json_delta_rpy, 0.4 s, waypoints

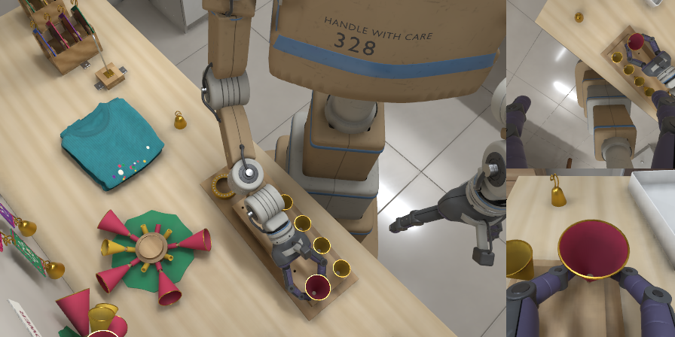R 433 -63 63, 60 55 -58, 68 -73 0, 25, tips 0 -21 147, 0 21 147. L 400 92 426, 0 0 -100, 0 -100 0, 126, tips 0 75 146, 0 -74 147. Base. Camera 658 -201 1130, -43 -2 -90, -9 100 2

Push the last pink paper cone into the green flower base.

{"right": {"position": {"x": 0.0, "y": 0.1, "z": 9.8}, "grip": 0.06, "thumb": {"thumb_x": 0.0, "thumb_y": 5.2, "thumb_z": -2.1}, "index": {"index_x": 0.0, "index_y": -8.9, "index_z": -2.6}}, "left": {"position": {"x": -0.1, "y": -0.1, "z": -0.1}, "rotation": {"roll": 0.0, "pitch": -0.1, "yaw": 0.0}}}
